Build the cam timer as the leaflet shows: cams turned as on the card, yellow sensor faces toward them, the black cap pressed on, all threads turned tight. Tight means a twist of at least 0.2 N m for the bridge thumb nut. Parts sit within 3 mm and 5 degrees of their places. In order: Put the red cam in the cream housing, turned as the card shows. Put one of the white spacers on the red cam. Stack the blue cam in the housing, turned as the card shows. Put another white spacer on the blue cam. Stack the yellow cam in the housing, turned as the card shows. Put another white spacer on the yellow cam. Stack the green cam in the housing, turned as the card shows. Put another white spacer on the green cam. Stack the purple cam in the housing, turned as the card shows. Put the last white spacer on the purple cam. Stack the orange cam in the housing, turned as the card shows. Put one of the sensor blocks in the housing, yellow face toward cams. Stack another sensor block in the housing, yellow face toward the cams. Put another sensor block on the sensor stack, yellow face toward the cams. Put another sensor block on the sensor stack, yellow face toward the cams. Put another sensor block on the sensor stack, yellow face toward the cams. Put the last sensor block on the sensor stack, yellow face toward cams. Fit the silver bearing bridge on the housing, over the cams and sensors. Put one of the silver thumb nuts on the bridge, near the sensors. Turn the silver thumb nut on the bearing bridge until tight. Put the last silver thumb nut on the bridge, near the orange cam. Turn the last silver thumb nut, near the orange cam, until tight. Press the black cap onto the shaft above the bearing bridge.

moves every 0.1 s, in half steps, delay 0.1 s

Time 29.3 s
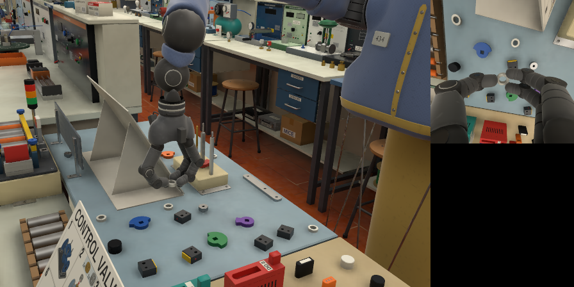C522 R478611473499600499579502562013t500480658i515516660m485516660e488484574

R527436602501510496500e491456602
R523438607501508496500e494460605
R522442611503508499500
R522450611503508499500
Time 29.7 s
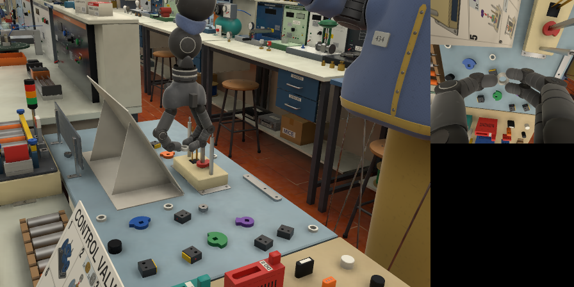C522 R483598495499600499583502556013t500480658i515516660m485516660e486474598

R527456609503508497500
R530468601503506497500e508486597
R529482592503504497500e508494586
R527496576503504499500t500504499i500495497m500495497e505504570
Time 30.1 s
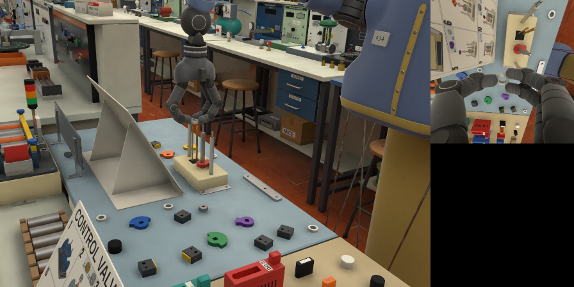C522 R488589519499600499586502551013t500480658i515516660m485516660e487470622

R523508558e503508555
R516514536
R510516519
R506510507
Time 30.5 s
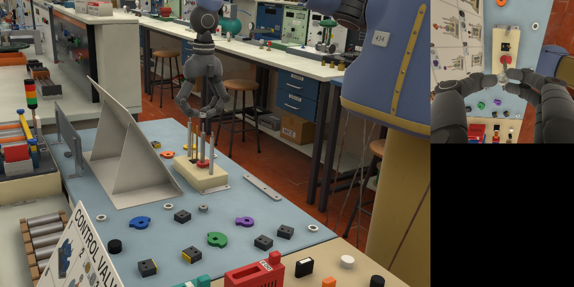C522 R493590532499600499587501550012t500480658i515515659m485516660e488470635

hold
Ri500498500
hold
R504498500
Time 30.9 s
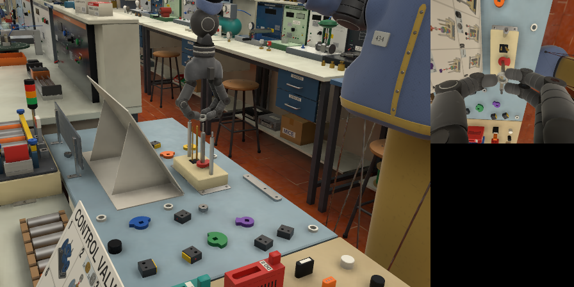C522 R493592533499600500587501550011t500480658i515514659m485515659e488471635

R507502498
R508508497
R506508496
R504508500
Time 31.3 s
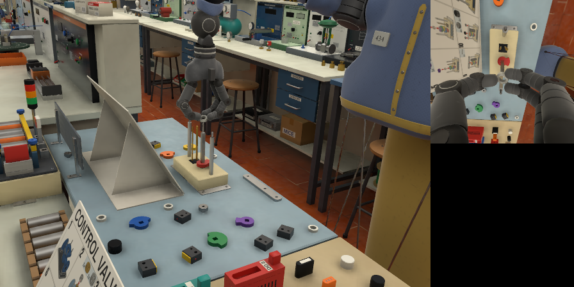C522 R494593533500600500587501550011t500480659i515514659m485515659e487472635

R504508500
R503510499
R503516499
R503522499
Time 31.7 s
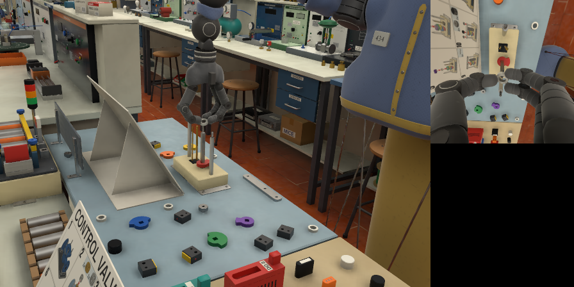C522 R494595533500600500587501550011t500480659i515514659m485515659e487473634

R503520499
R503516499
R504514500
R504510500
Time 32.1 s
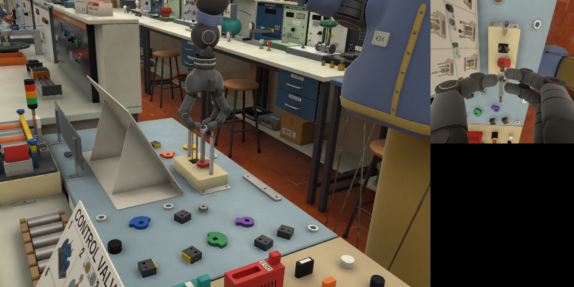C522 R494600533500600500587500550011t500480659i515514659m485515659e486476633

R502508501
R502510501
R504516501
R504522501
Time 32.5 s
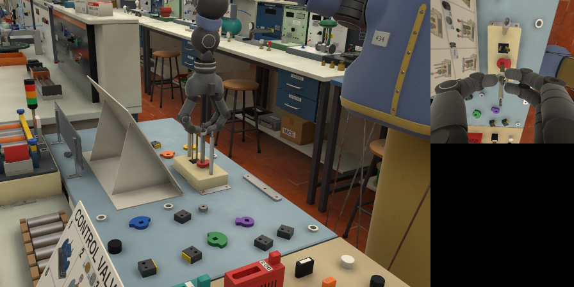C522 R494602532499600500587501550011t500480659i515514659m485515659e485478633

R504526501e495516496
R504536501t500504499i500500501m500498500e494520493
R506546502e492528493
R506558502
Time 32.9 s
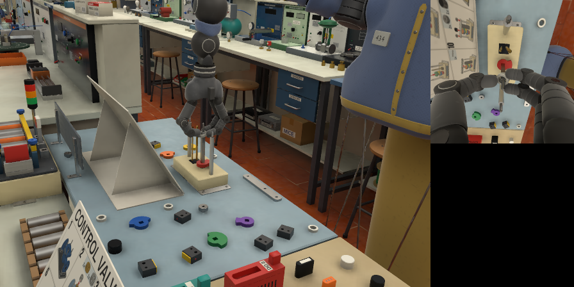C522 R493605532499600499587501550011t500481655i515515658m485514658e485479632

R506560502
R504538501i500496498
R506526502t500505498i500495498m500498500
R506522502
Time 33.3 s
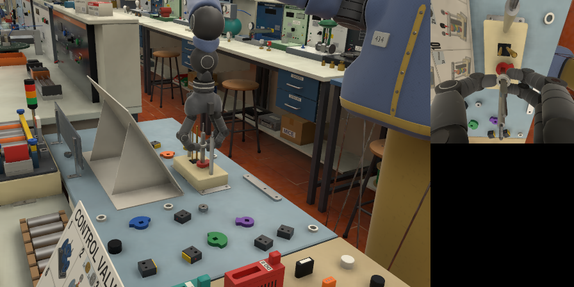C522 R493616532500600500587500550012t500480658i515516661m485514659e483486630

R506518502
R506514502
Rt500505499i500498500m500498500
R502500501i500498500
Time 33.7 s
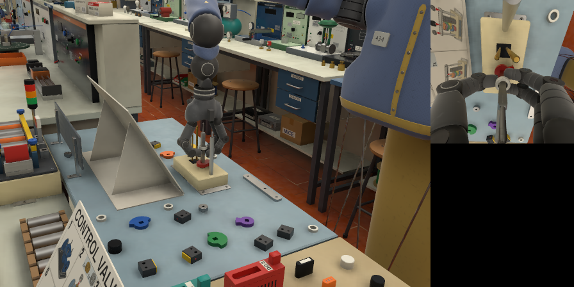C522 R494620532500600500587500550006t500483657i515512659m485512659e482488629

hold
Rt500503499i500497499m500498499
R503498499
Rt500503499m500498499
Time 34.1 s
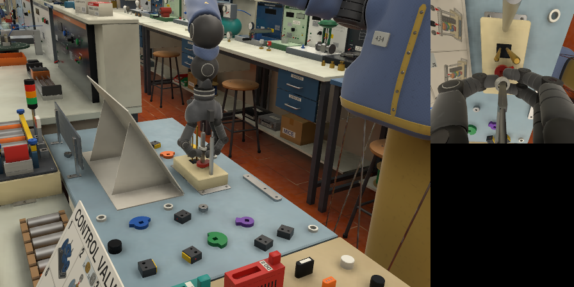C522 R494621533500600500587500550002t500485657i515510659m485510659e482489629

Rt500503499m500498500
hold
Rt500503499
Ri500498499m500499500
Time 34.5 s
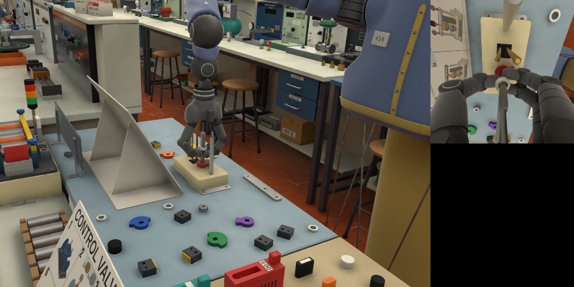C522 R494621532500600500587500550000t500486657i515509658m485508658e482489629

Rt500501500i500501500m500502501
Rt500495501i500508501m500509501
Rt500489503i500514502m500515502
Rt500488503i500515501m500515501
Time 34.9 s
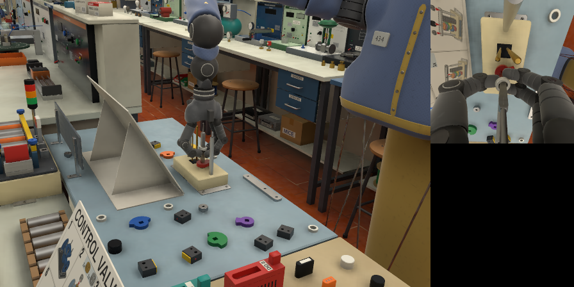C522 R494621532500600500587500550002t500485657i515510659m485510659e482489629

Rt500491501i500510501m500510501
Rt500496499
Rt500499499
hold
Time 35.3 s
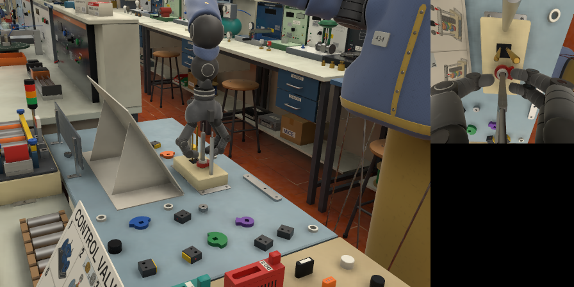C522 R494621532500600500587500550028t500474659i515524660m485524660e482489629

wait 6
R502496501
hold
R503496499
hold
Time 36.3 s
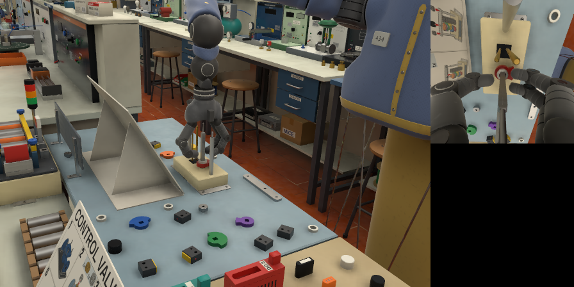C522 R494621533500600500587501550028t500473659i515525660m485524660e482489629

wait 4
R504498501
hold
R502498501
hold
hold
Rt500495500i500506500m500506500
Rt500490501i500511501m500511501
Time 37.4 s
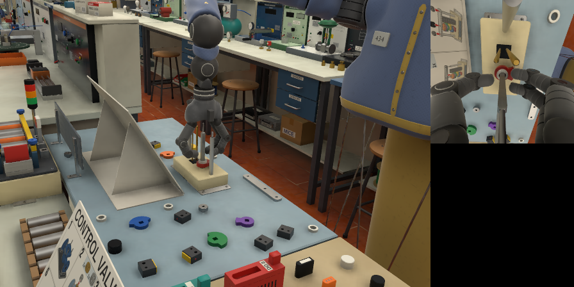C522 R494621533500600500587501550028t500473659i515525660m485524660e482489629

hold
hold
Ri500502500
hold
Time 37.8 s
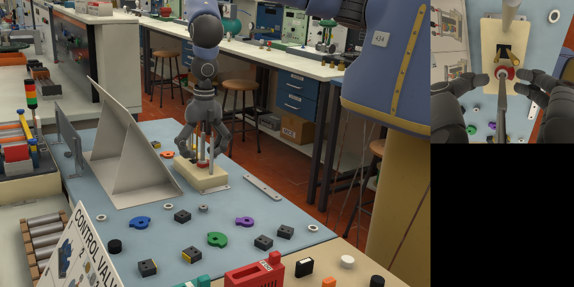C522 R494621533500600500587501550048t500464659i515535661m485534661e482489629

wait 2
R503492499
R503478499
R503458499
R503434499
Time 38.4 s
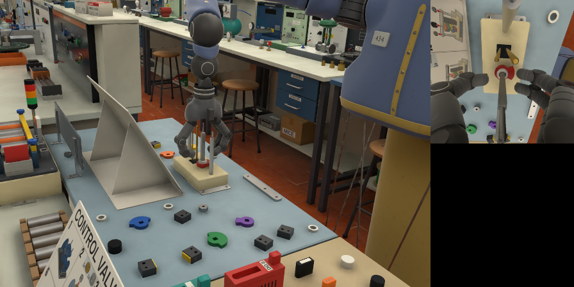C522 R494620533500600500587500550049t500463660i515535661m485535661e482488630

R503414499e514450520
R503398499
R503396493
R499412480503496499500
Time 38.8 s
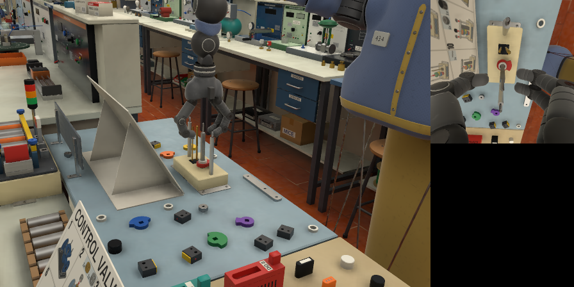C522 R493602533499600499587501550049t500463660i515535661m485535661e486478634

R493432461503490499500
R488458436500482500500e504472446
R485482415500476500500e500480421
R483504397500470500500
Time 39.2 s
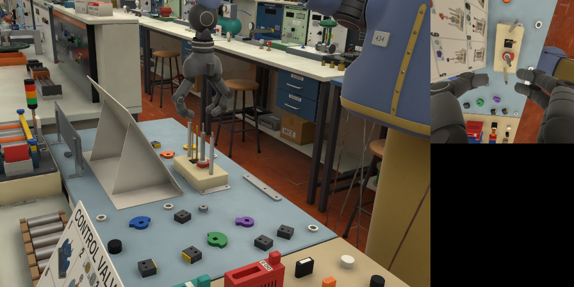C522 R492588527500600500584501554049t500463660i515535661m485535661e488469628

R481524386500466500500
R481542386500464500500
R482552390499464502500
R480560396499464502500e503534390
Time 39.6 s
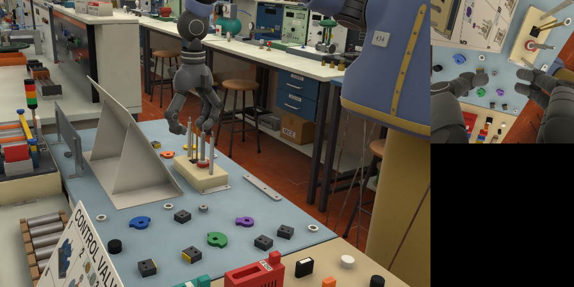C522 R487592501501600501567499575049t500463660i515535661m485535661e487471603

R476564401497466503500e507540391
R465570406497468503500e508548400
R455574415497470501500e509554407
R445574426497474501500
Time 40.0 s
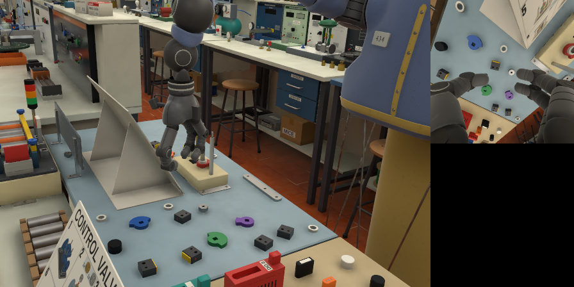C522 R481606479501600501545499589049t500463660i515535661m485535661e489478579

R437570442497476503500
R433560468497478503500
R434552492497480503500
R447548510497484503500
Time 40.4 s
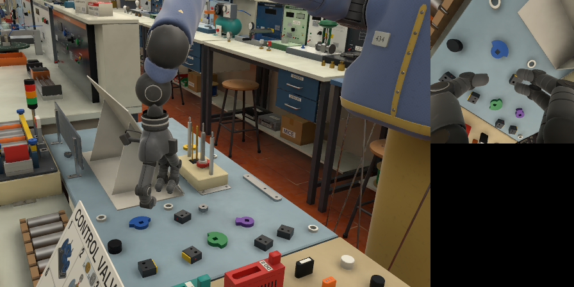C522 R468622466501600501528499596049t500463660i515535661m485535661e491489563

R466544517499490504500
R484536513
R495524507499498502500
hold
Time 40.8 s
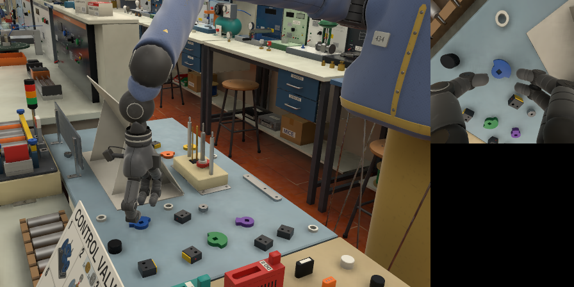C522 R459630468501600501519499598049t500463660i515535661m485535661e490495562

hold
hold
hold
R503504497500504500500
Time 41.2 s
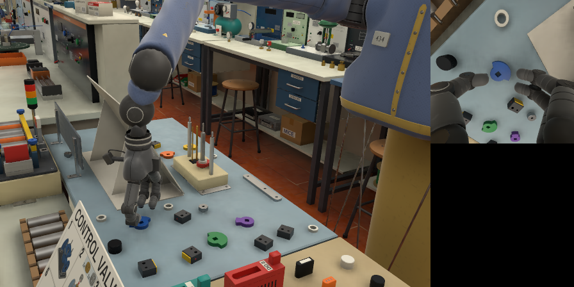C522 R459633469500600500519500598049t500463660i515535661m485535661e490496562

R502510494500506500500
R502514494
R502514494499504502500
R503514497
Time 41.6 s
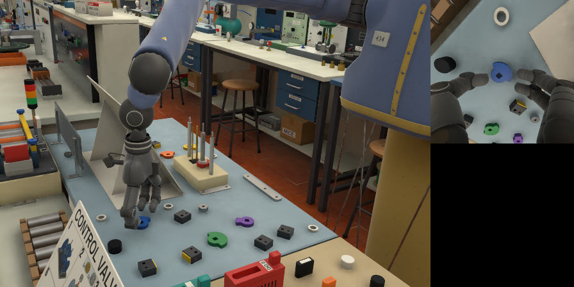C522 R459635468500600500521500598049t500463660i515535661m485535661e490498561

R503514499
R502510501
R502506501
Re500520496
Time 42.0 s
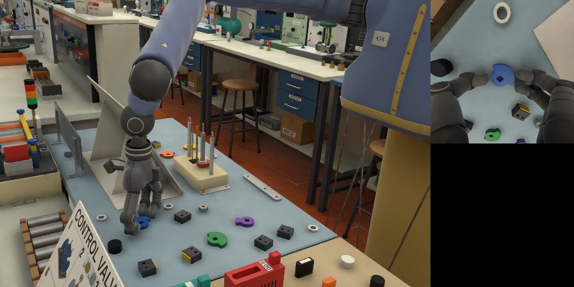C522 R459639468500600500523500597049t500463660i515535661m485535661e490501560

hold
hold
Rt500504499i500496499m500496499
Rt500505499i500495499m500495499
hold
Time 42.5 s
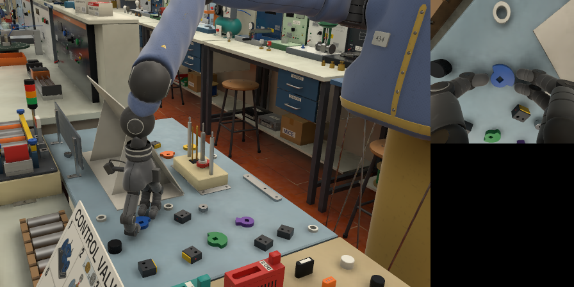C522 R459639468500600500523500597048t500464659i515535661m485535661e490502561

Rt500504500i500495500m500495500
Ri500495500m500495500
Rt500501500i500499500m500499500
Rt500504498i500498499m500498499
Rt500507497i500496498m500496498
R504496500t500509496i500494497m500494497
R506482500500502500500
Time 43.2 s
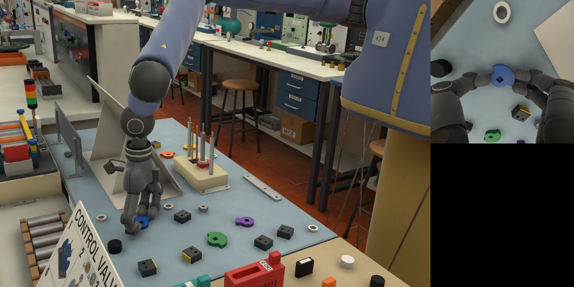C522 R459639468500600500523500597038t500469659i515529660m485530660e490502560

R509466499500506500500t500508497i500493497m500493497
R525448497500518500500
R544436496500534500500
R560432499502550501500i500494498m500494498
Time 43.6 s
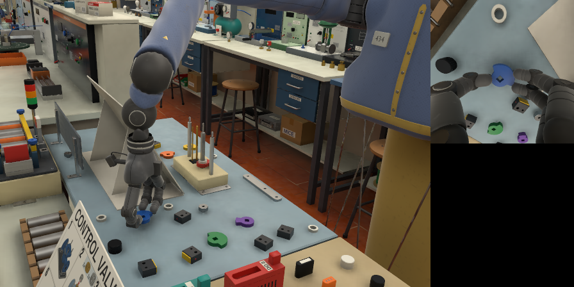C522 R461633467500600500529500596037t500470658i515529660m485529660e490498563

R568436507503562499500
R569442516501568498500
R560446527501570498500
R552448537503570499500
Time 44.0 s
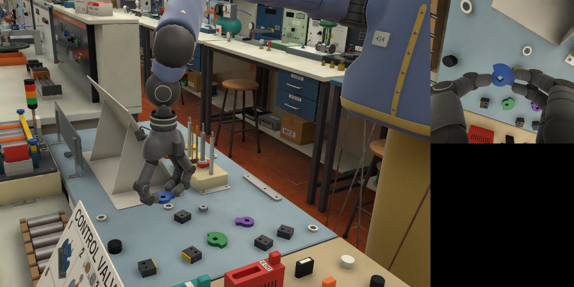C522 R475619469499600499567501574037t500470659i515529660m485529660e488494570

R544448542503570499500e494472538
R538448547501570498500e498458540
R535448550501570498500e500450545
R526454555501572498500e500454549
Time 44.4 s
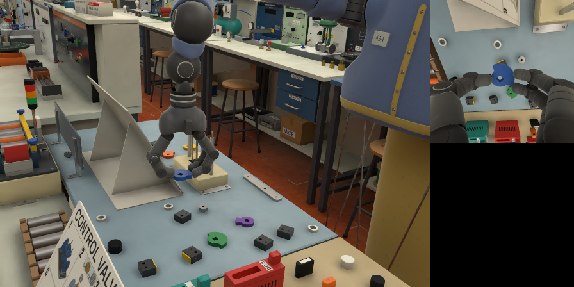C522 R484608478499600499595501530037t500470659i515529660m485529660e486488581

R521456557503572499500e496470554
R516460560503570497500e498470555
R511460560501570496500e502466552
R507462560501570498500e499478559
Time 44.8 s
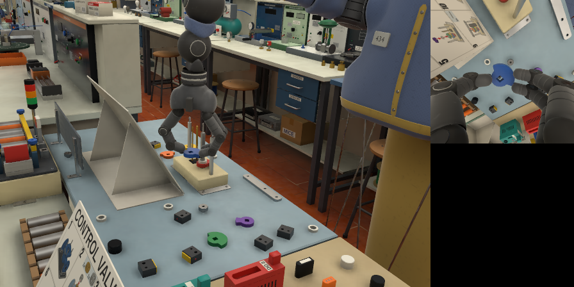C522 R488600488499600499599501484037t500470659i515529660m485529660e486478593

R507464560503570499500e501474558
R506468562503570499500e507468556
R504470562502568501500e503482561
R504476563501568498500e499498566
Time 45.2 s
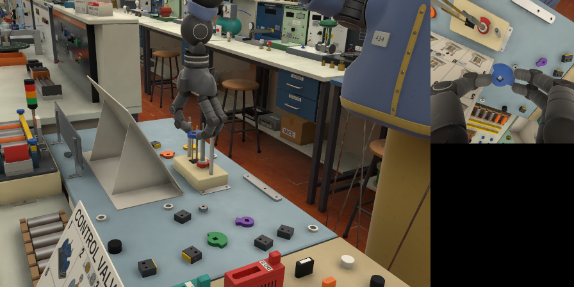C522 R490592504500600500572500431037t500470659i515529660m485529660e486471606

R504478563501570498500e504486562
R506482564503570499500e510476557
R508484563502568501500e508488559
R512492558502564501500e503504561
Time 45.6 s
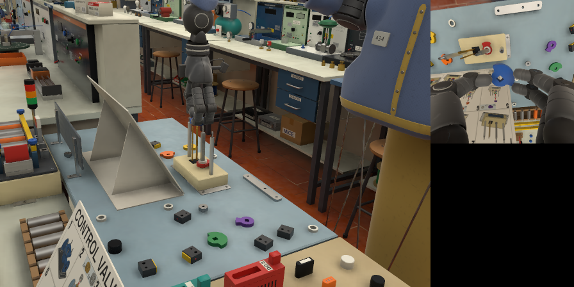C522 R490588518500600500527500404037t500470659i515529660m485529660e488467621

R512498552500558500500e501514554
R513504544501548498500
R513508533503536499500
R511516521503524499500
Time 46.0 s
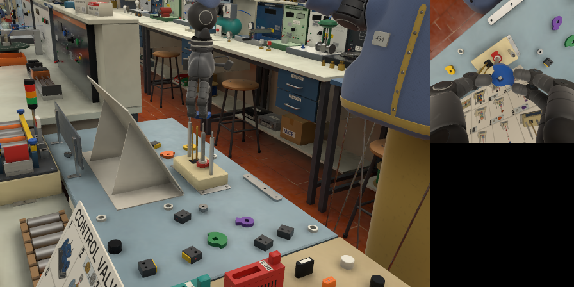C522 R492587530500600499484499401037t500470659i515529660m485529660e488469633

R507516509500514500500
R505508504
hold
R503498499
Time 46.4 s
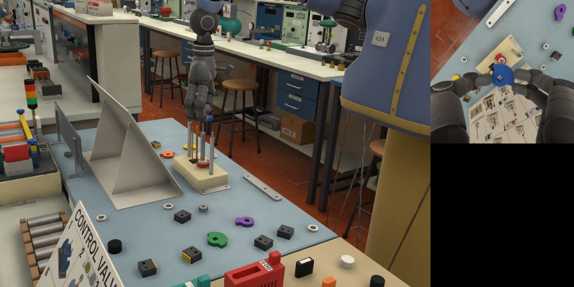C522 R493591533500600500472500404037t500470659i515529660m485529660e488472635

R503498499
hold
R504502495
R505506491500498500500
R505508493
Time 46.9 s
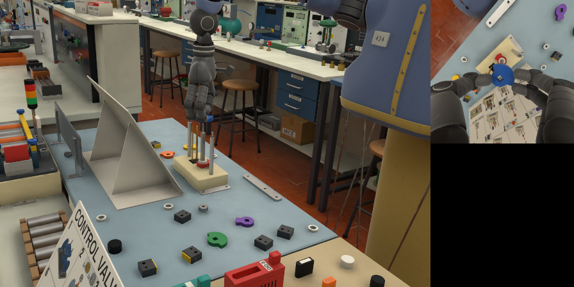C522 R493591533500600500472500404037t500470659i515529660m485529660e488472635

R503506497
R503506499
R503508499
R503516499
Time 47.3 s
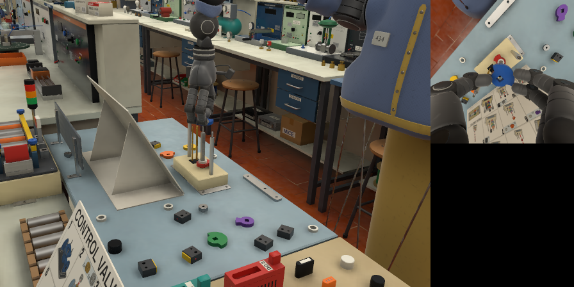C522 R493594532500600500473500404037t500470659i515529660m485529660e487473634

R503522499
R502522501e497512492
R504518501
R504512500
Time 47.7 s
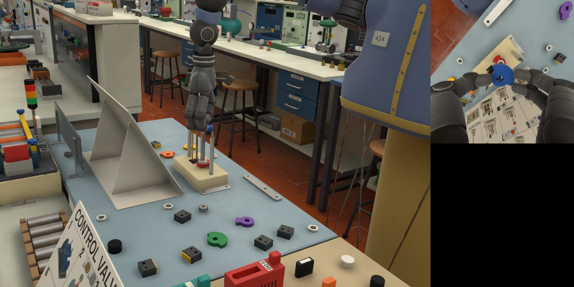C522 R493598532500600500473500404037t500470659i515529660m485529660e486475632

R504510500
R503508499
R503510499
R503516499
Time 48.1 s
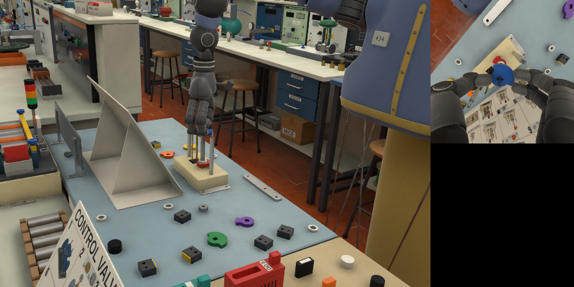C522 R493601532500600500473500404037t500470659i515529660m485529660e485477632

R503524499
R503536499
R504544500
R504550500e492530486
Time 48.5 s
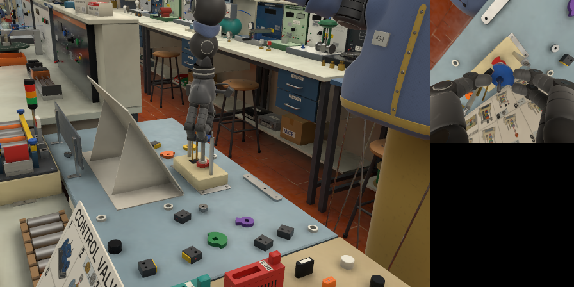C522 R493606532500600500473500404037t500470659i515529660m485529660e484481631

R504552500
R503540499
R503526499
R503516499
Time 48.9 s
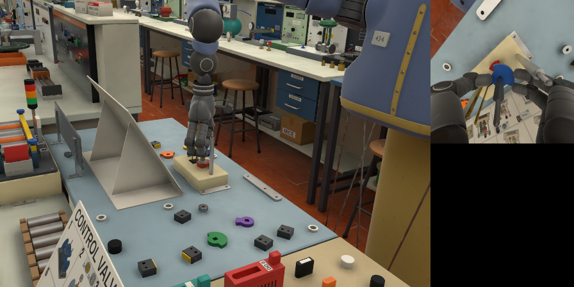C522 R493618532501600500473500404037t500470659i515529660m485529660e482487629

R504508500
R504502500
R503500499
hold
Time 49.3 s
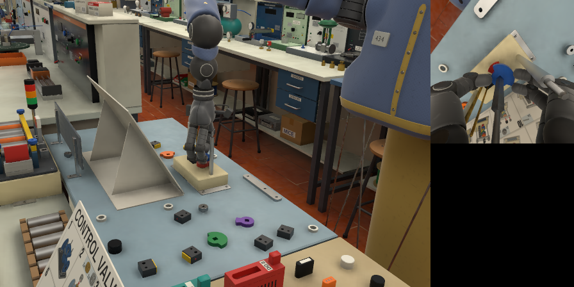C522 R493621532500600500473500404037t500470659i515529660m485529660e482489628

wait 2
Rt500504498i500497499m500497499
Rt500500499i500499500m500499500
Rt500498500i500502500m500502500
Rt500497500i500503500m500503500
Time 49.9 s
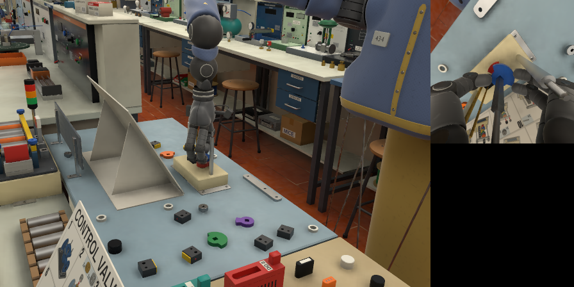C522 R493621532500600500473500404037t500469658i515529660m485529660e482489628

Rt500496500i500505500m500505500
Rt500495502i500505502m500505502
hold
hold
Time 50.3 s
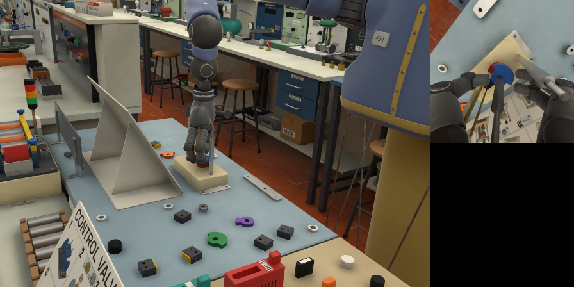C522 R493621532500600500473500404047t500465659i515534661m485534661e482489628

hold
Ri500501500
R502490501
R502476501
R503456499e507476505
R503434497e511462506
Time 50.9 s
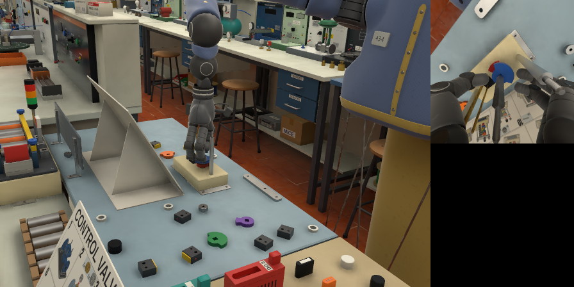C522 R493619532500600500473500404049t500463660i515536662m485535662e482488629

R503414497e514454514
R503402499e516450519
R504402501502498501500e516452519
R508414507502494501500e516458519
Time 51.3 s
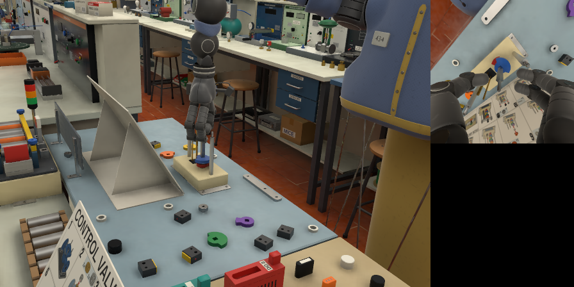C522 R493602532500600499473499404050t500463660i515536662m485535662e485477632

R517436517501484498500e516468525
R527462531501474498500
R535486548501462498500
R543502561502452501500
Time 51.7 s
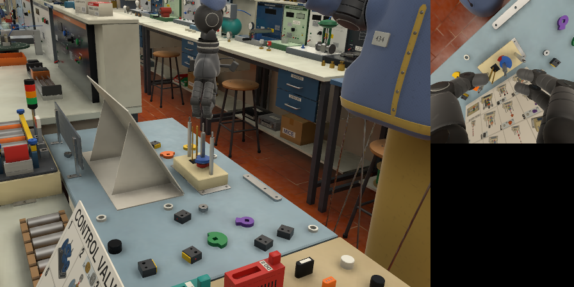C522 R496589536500600499484499401050t500463660i515536662m485535662e489470639

R540520569502450501500
R528540568501450498500e507526560
R512562569501452498500e504538562
R502580569500454500500e502554556
